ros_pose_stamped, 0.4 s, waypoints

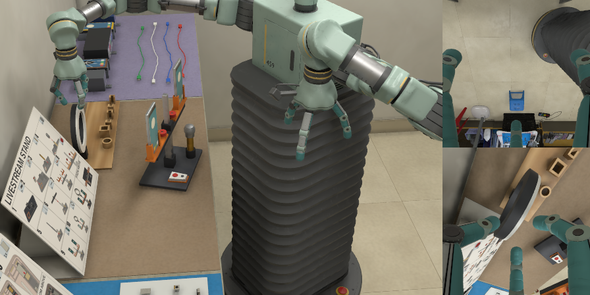R 588 -379 1026, 0 0 -100, -86 50 0, 50, tips 0 -33 147, 29 17 147, -28 17 146. L 303 349 1189, 0 0 -100, 0 -100 0, 142, tips 0 82 147, 71 -41 147, -71 -41 147. Base. Camera 1103 1146 1959, -46 -67 -59, -82 57 -1
right_pose: {position: {x: 0.5884, y: -0.3788, z: 1.0261}, orientation: {x: -0.499, y: 0.867, z: 0.001, w: 0.001}}
right_gripper: {position: 0.0499}
right_thumb: {thumb_x: 0.0000, thumb_y: -0.0327, thumb_z: 0.1465}
right_index: {index_x: 0.0287, index_y: 0.0166, index_z: 0.1467}
right_middle: {middle_x: -0.0283, middle_y: 0.0168, middle_z: 0.1464}
left_pose: {position: {x: 0.3029, y: 0.3494, z: 1.1890}, orientation: {x: 1.000, y: 0.001, z: -0.001, w: 0.001}}
left_gripper: {position: 0.1421}
left_thumb: {thumb_x: 0.0000, thumb_y: 0.0820, thumb_z: 0.1466}
left_index: {index_x: 0.0711, index_y: -0.0410, index_z: 0.1465}
left_middle: {middle_x: -0.0711, middle_y: -0.0410, middle_z: 0.1465}
base: {forward: 0.0000, left: 0.0000, turn_left: 0.000}

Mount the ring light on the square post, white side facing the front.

right_pose: {position: {x: 0.5878, y: -0.3787, z: 0.9911}, orientation: {x: -0.499, y: 0.867, z: 0.002, w: 0.001}}
right_gripper: {position: 0.0496}
right_thumb: {thumb_x: 0.0000, thumb_y: -0.0328, thumb_z: 0.1465}
right_index: {index_x: 0.0289, index_y: 0.0165, index_z: 0.1466}
right_middle: {middle_x: -0.0284, middle_y: 0.0169, middle_z: 0.1463}
left_pose: {position: {x: 0.3029, y: 0.3494, z: 1.1889}, orientation: {x: 1.000, y: 0.001, z: -0.001, w: 0.001}}
base: {forward: 0.0000, left: -0.0001, turn_left: 0.001}
